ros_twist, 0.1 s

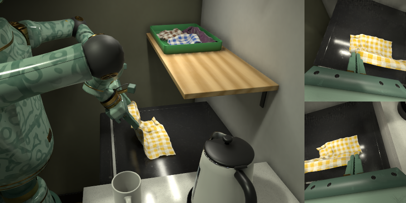R 443 -2 159, 56 0 -83, -1 -100 0, 2. L 441 205 144, 56 0 -83, 0 -100 0, 2. Base. Camera 348 -768 679, 18 86 -48, 98 -21 -1

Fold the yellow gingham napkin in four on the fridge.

right_twist: {linear: {x: -0.025, y: 0.001, z: -0.061}, angular: {x: 0.03, y: 0.05, z: 0.00}}
right_gripper: {position: 0.000}
left_twist: {linear: {x: -0.030, y: 0.002, z: -0.065}, angular: {x: 0.02, y: 0.08, z: 0.00}}
left_gripper: {position: 0.001}
cmd_vel: {linear: {x: 0.000, y: 0.000}, angular: {z: 0.00}}
